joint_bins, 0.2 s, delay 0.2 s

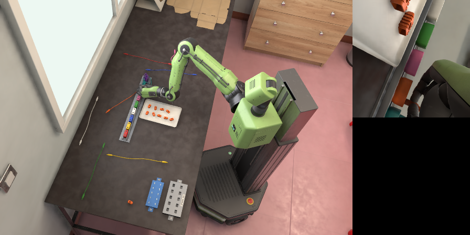R joints -54 127 120 -80 72, 489 -498 49, 21 -93 -31, 97 23 -2, 0, tips 17 41 105, 18 58 108, 7 45 63, -10 43 56. Torso joints 498. Base. Camera 766 708 1669, -21 -49 -84, -95 29 7

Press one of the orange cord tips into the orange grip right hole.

134 125 131 128 122 0 126 120 136 125 137 140 128 128 128 128 128 128 128 128 128 128
